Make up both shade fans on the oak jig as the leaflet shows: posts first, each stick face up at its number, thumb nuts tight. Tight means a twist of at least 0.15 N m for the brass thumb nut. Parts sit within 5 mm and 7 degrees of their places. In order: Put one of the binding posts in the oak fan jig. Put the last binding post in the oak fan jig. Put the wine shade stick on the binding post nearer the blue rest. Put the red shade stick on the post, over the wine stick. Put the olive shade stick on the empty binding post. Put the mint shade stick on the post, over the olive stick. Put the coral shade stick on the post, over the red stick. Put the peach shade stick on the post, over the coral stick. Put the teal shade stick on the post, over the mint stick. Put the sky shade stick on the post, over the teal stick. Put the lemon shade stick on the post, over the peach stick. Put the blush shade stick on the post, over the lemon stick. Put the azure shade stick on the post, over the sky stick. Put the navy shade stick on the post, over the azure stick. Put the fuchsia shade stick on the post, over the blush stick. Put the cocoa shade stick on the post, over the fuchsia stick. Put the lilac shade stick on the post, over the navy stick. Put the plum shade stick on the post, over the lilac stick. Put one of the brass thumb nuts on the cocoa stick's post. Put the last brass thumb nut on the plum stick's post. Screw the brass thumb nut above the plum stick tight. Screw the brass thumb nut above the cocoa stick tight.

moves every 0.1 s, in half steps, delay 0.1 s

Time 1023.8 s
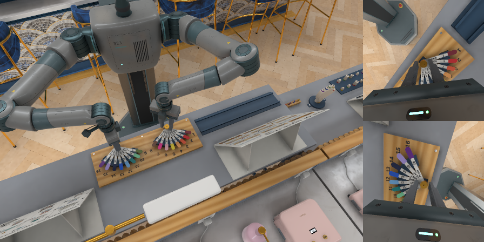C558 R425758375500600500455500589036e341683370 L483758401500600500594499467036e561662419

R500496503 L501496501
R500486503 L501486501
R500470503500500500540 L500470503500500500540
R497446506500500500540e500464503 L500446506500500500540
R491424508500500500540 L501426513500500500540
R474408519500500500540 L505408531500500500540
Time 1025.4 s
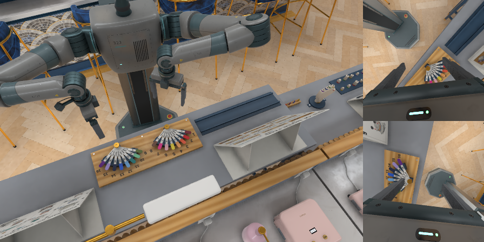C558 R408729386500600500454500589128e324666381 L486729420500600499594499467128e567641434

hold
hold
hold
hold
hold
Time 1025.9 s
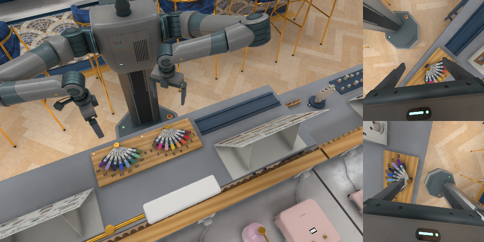C558 R408729387500600500454500589128e324666381 L487729421500600500594500467128e567641434

R501498501
hold
hold
hold
hold
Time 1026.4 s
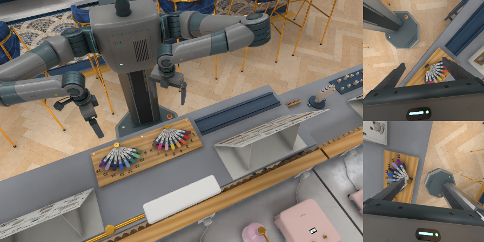C558 R408729387500600500454500589128e324666381 L487729421500600500594500467128e567641434

done
